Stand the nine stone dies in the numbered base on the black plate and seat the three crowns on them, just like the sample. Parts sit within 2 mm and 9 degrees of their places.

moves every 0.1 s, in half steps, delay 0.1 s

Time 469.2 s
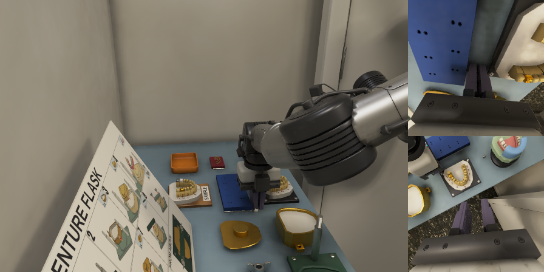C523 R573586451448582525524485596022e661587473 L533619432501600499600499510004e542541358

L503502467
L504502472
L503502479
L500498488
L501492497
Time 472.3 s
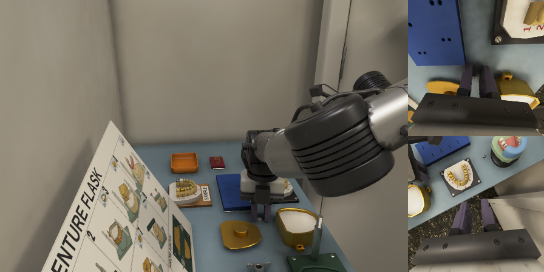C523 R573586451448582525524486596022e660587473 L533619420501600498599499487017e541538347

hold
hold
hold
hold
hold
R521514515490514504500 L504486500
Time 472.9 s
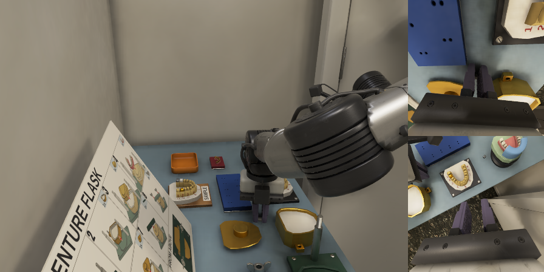C523 R573586451448582525524485596022e660587473 L533619420500600499599500487009e541538347

R538530531482528509500 L505466504499498498500e491478496
R544534534482530509500 L506444517500478500500e488474503
R534526528485524507500 L510434534500454500500e490482514
R519516519493514504500 L513442551500430500500e495496529
L518458562500414500500
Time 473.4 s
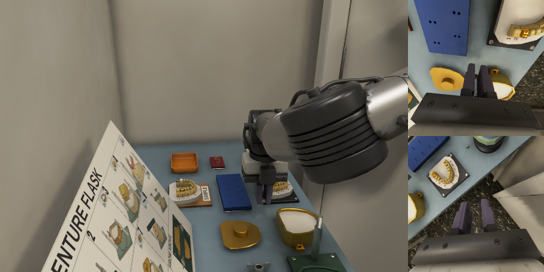C523 R581592458449582525543500590022e674589472 L535607425501600499599499510009e540534348

L522474566498408501500
L521482564498408501500
L521488564500408500500
L520492566500408500500e514522557
L521502564498408501500e519524561
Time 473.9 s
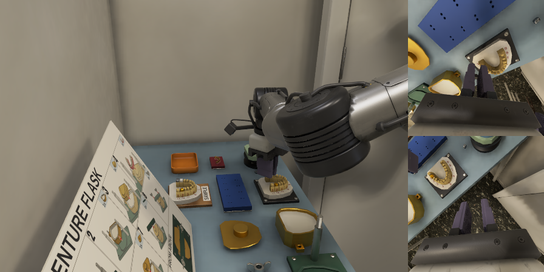C523 R582593458449582526544500590022e675589472 L540601442502600499558500581009e541539361

L519514561498412501500e524528558
L514536541500438500500
L507550519501470502500
L502536503501490502500
hold
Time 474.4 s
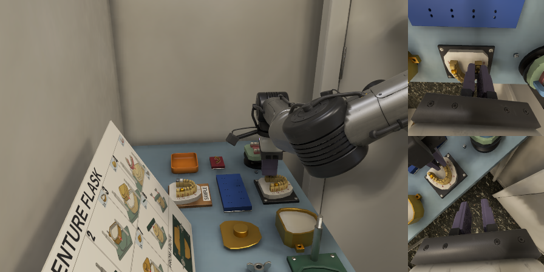C523 R582593458449582526544500590022e675588472 L544608453502600499507501600009e547546373

hold
L500500500
hold
L500500500
L499498503
L498496504
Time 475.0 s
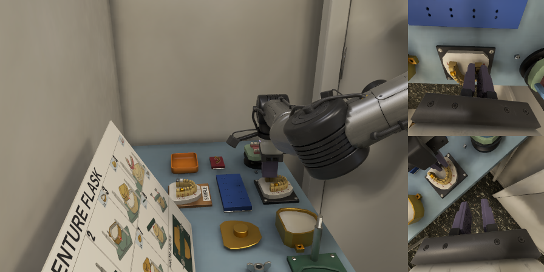C523 R582593458449582526544500590022e675588472 L544608454502600499507501600009e548547374

L498498504501502502500
hold
hold
hold
L501502502
L499502503502498499500
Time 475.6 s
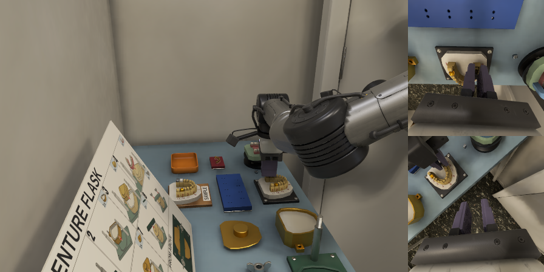C523 R582593458449582526544500590022e675588472 L544608454501600500508500600009e548547374

L500502500
L499502498
L500504500
L500506500
L501506502
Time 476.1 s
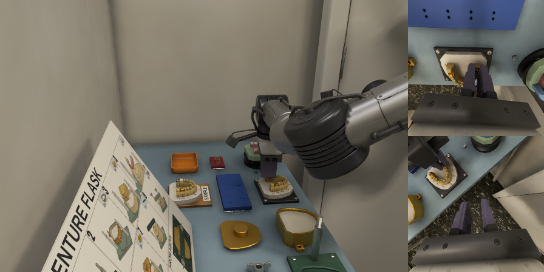C523 R582593458449582526544500590022e675588472 L543609454502600501507499600009e548547374

L500506500
L500504500
hold
hold
L500500500501500502510
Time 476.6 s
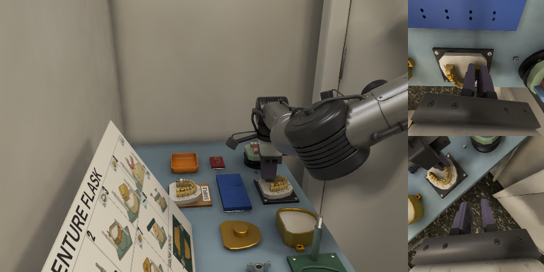C523 R582593458449582526544500590022e675588472 L544610454502600500507499600009e548548374

L500500500500500500505
hold
hold
L500496500
L500480500
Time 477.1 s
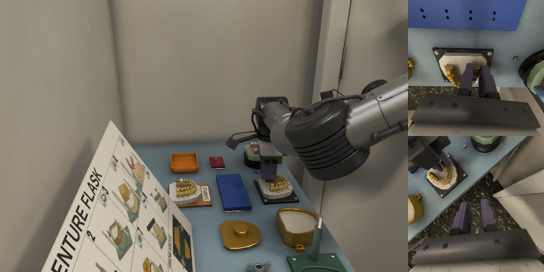C523 R582593458449582526544500590022e675588472 L544610454502600500507499600014e548548374

L499464506501496502500
L488452526501474502500
L477456550498448501500
L470488573498428501500e517492577
L469524578498422501500
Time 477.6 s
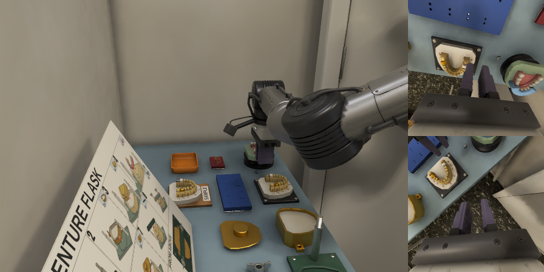C523 R581593458449582526544500590022e675588472 L540601461500600500481500598014e548545379

L478548556499442503500
L490552530499468503500
L495536508501486502500
L497512502
hold
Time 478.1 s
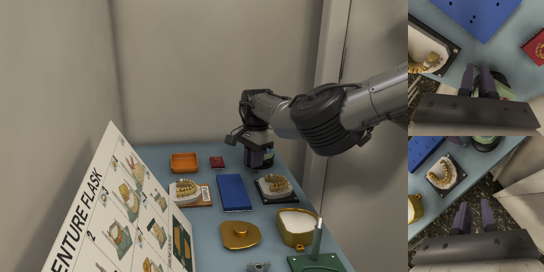C523 R582593458449582526544500590022e675588472 L536610472500600500447500585014e555547394

hold
L500502500
L500506500500502500500
L499510503
L499512503
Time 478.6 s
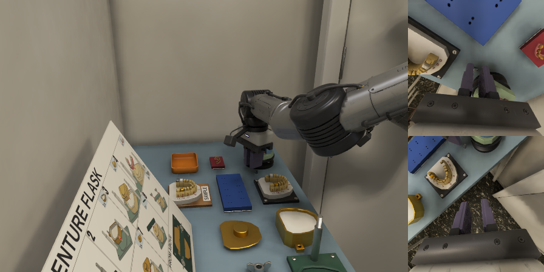C523 R582593458449582526544500590022e675588472 L536611472499600500447500585014e555547394

L499512503
L500512500
L500512500
L500512500
L500500500
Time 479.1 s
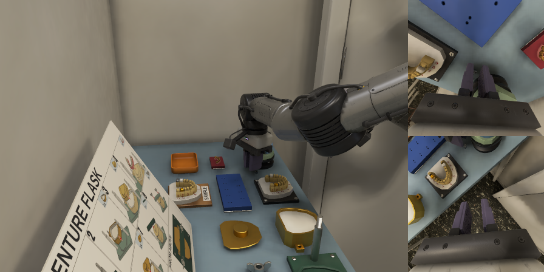C523 R581593458449582526544500590022e675588472 L536613473499600501448499585013e556548395

hold
L500500500
hold
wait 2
L501500497
L501500494497502499500
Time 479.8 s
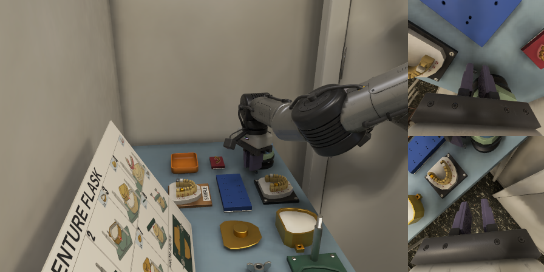C523 R582593458449582526544500590022e675588472 L536613473499600500447499585014e556548395

L501500494
L501500497498500501500
L499504498
L500508500
L500510500
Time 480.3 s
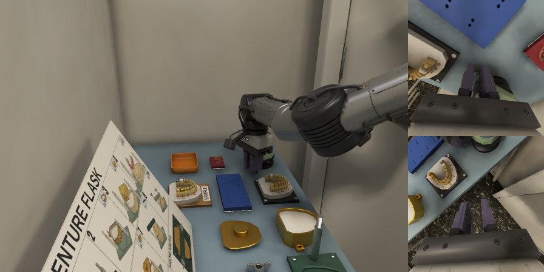C523 R582593458449582526544500590022e675588472 L536614472499600499448501585014e556548395

L500510500
L500512500
L500512500
L501512502
L499510503
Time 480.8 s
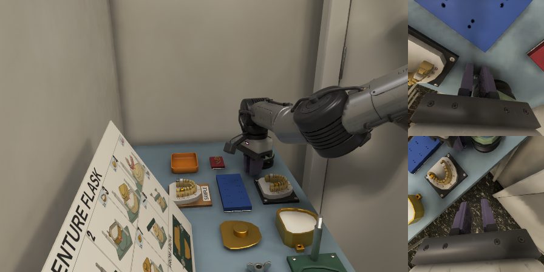C523 R582593458449582526544500590022e675588472 L536617472499600499448501585014e557549396

L498508501
L500508500
hold
hold
L500500500500500500492
hold
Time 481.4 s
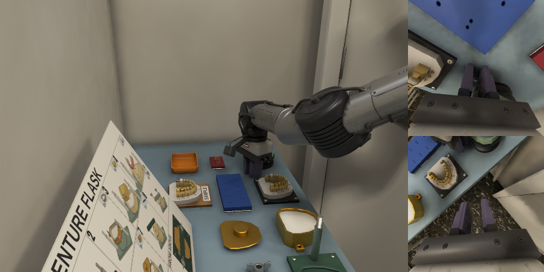C523 R582593458449582526544500590022e675588472 L536618472499600499448501585014e558550397

hold
hold
hold
hold
L500488500
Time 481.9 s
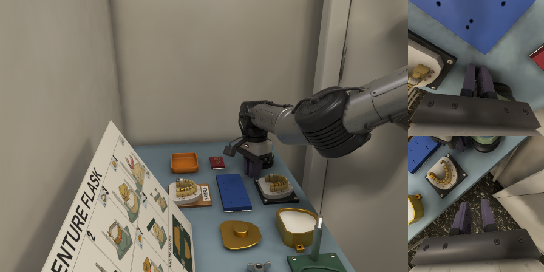C523 R582593458449582526544500590022e675588472 L536618472499600499448501585009e558550397

L500472500
L500450496500504500500
L501436487500510500500
L506432461499530498500e458478444
L511440434499550498500
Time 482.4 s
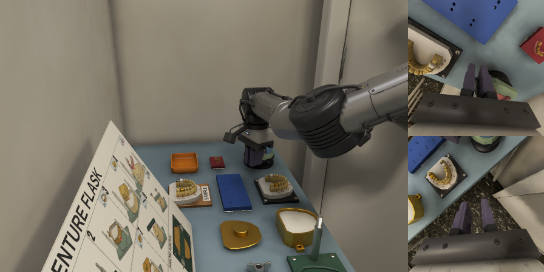C523 R582593458449582526544500590022e675588472 L536609471499600499451500587009e554548393

L512468422499558498500
L514502425499556498500
L511532453499536498500
L504544483499514498500
L500530500
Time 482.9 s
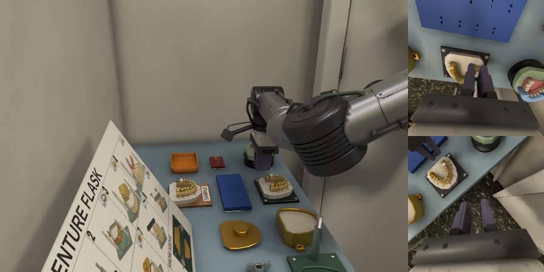C523 R581593458449582526544500590022e675588472 L539603454499600500492500600009e547546374

hold
hold
L501500497
hold
L500504500
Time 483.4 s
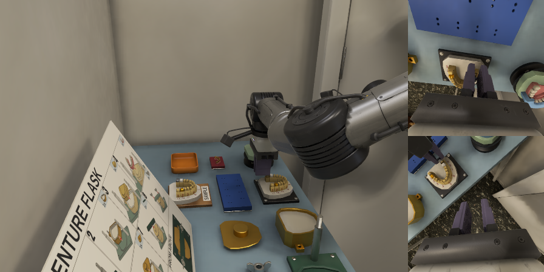C523 R582593458449582526544500590022e675588472 L539607454499600499493501600009e548547374

L499506498
L501506497
L501506497
L500506500
L500506500
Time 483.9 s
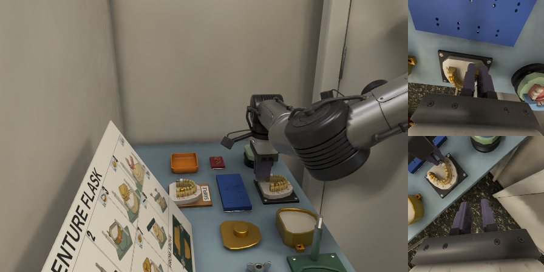C523 R582593458449582526544500590022e675588472 L539609454499600499493501600009e548548374

L500506500
L500500500
hold
hold
hold
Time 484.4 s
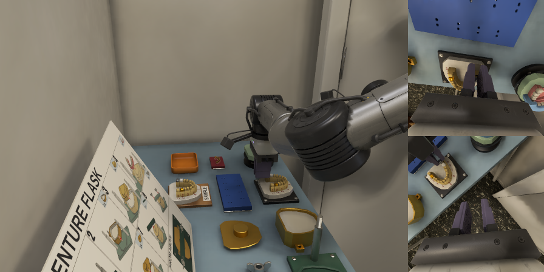C523 R582593458449582526544500590022e675588472 L539609454499600499493501600009e548548374

hold
hold
hold
L501500502
L501498502502502499500
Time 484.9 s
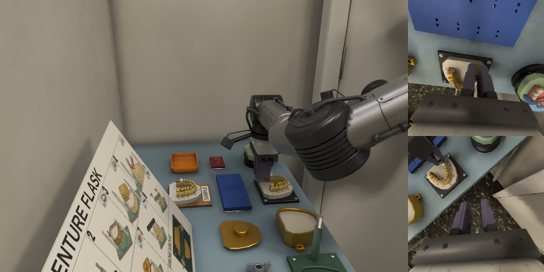C523 R582593458449582526544500590022e675588472 L539609454499600499493501600009e548548374

L499498503
hold
L500502500
L500504500
L500506500
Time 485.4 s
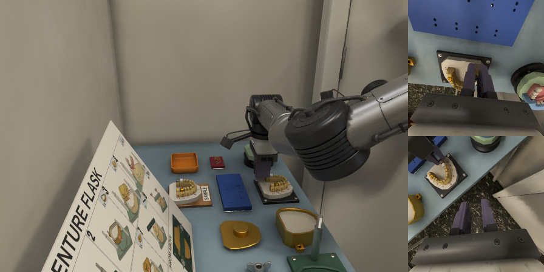C523 R582593458449582526544500590022e675588472 L539609454500600500494500600009e548548374

L500506500
hold
L500502500
hold
hold
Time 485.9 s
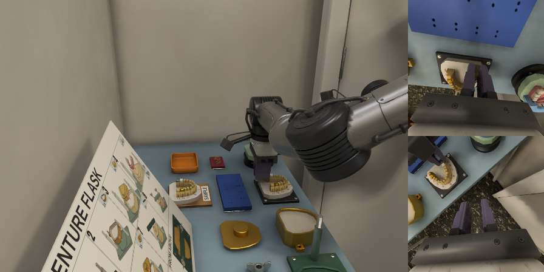C523 R582593458449582526544500590022e675588472 L539610454500600500494500600009e549548374

hold
L500500500501500502510
L500500500501500502506
hold
hold
R500500500500500500523 L500496500
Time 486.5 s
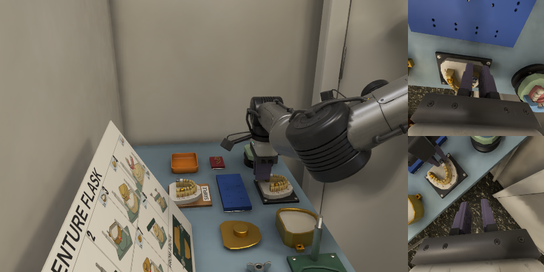C523 R582593458449582526544500590022e675588472 L539610454499600500494500600015e549548374

L500484500
L502466499500500500530
L506444501
L517432501
L546436502
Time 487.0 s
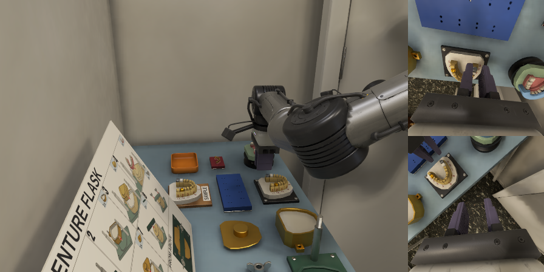C523 R582593458449582526544500590037e675588472 L540601454499600500494500600018e547546373

L566446504
L566464504e498494508
L549478503
L524488501
hold
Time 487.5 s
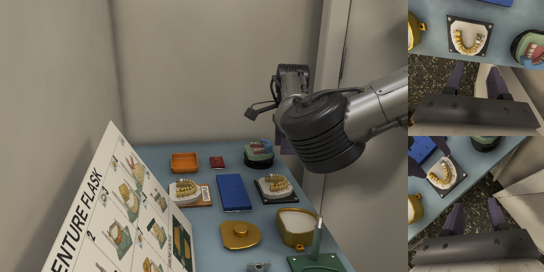C523 R582593458449582526544500590045e675588472 L554590455499600500494500600045e546544373

hold
hold
hold
hold
hold
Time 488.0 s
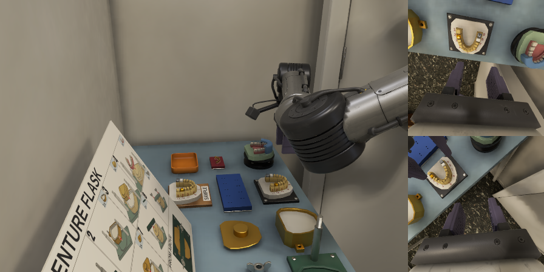C523 R582593458449582526544500590045e675588472 L554590455499600500494500600045e546544373

hold
hold
hold
hold
hold
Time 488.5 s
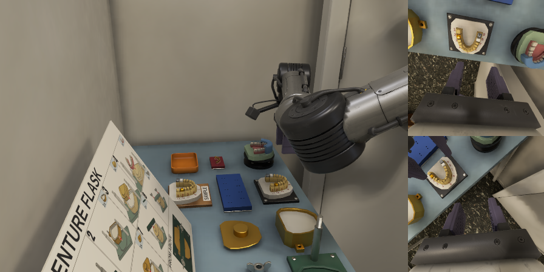C523 R582593458449582526544500590045e675588472 L554590455499600500494500600045e546544373

done
